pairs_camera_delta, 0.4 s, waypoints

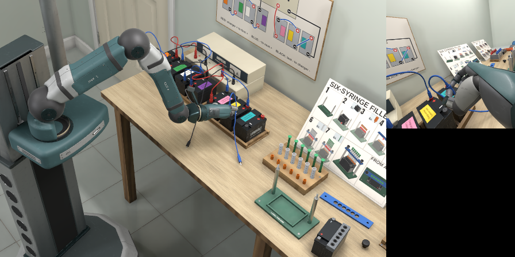R 147 -82 1976, 48 -14 87, 87 16 -46, 0, tips 18 36 106, 19 56 108, 6 46 62. Base. Camera 2226, 2 -73 -68

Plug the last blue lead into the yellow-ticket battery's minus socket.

position x=+12 y=-4 z=+43 rotation rx=+9.5 ry=-1.3 rz=+1.6 grip=-1 thumb thumb_x=+2 thumb_y=+17 thumb_z=-9 index index_x=+4 index_y=-16 index_z=-12 middle middle_x=+0 middle_y=+0 middle_z=+0 | base forward=+0 left=+0 turn_left=+0.0
